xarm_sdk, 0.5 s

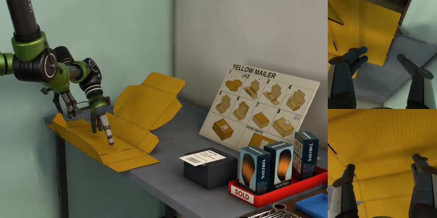R 450 -1 835, 18 0 -98, 14 99 2, 126, tips 0 -74 146, 12 74 147, -12 74 147. L 436 299 848, 16 -7 -98, -15 98 -10, 66, tips 0 42 146, 12 -41 147, -12 -40 147. Base. Camera -318 -1533 1398, 54 80 -27, 83 -56 0
right.set_servo_cartesian([450.3, -1.1, 834.7, 178.8, 10.0, 171.9])
right.set_gripper_position(850)
right.move_thumb(0.0, -73.7, 146.3)
right.move_index(11.5, 73.5, 146.7)
right.move_middle(-11.5, 74.3, 146.9)
left.set_servo_cartesian([436.1, 299.0, 847.9, -174.3, 8.6, -170.3])
left.set_gripper_position(442)
left.move_thumb(0.0, 42.0, 145.7)
left.move_index(11.5, -41.0, 146.6)
left.move_middle(-11.5, -40.4, 146.7)
base.move(0.0, 0.0, 0.0)

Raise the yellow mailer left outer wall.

right.set_servo_cartesian([452.5, -6.8, 805.3, 180.6, 10.1, 176.3])
right.move_thumb(0.0, -74.5, 145.9)
right.move_index(11.5, 73.2, 147.5)
right.move_middle(-11.5, 74.2, 147.0)
left.set_servo_cartesian([546.7, 298.5, 856.6, -173.8, 5.3, -165.2])
left.set_gripper_position(446)
left.move_thumb(0.0, 41.1, 145.4)
left.move_index(11.5, -41.4, 146.7)
left.move_middle(-11.5, -40.0, 146.6)
base.move(0.1, -0.1, 0.0)
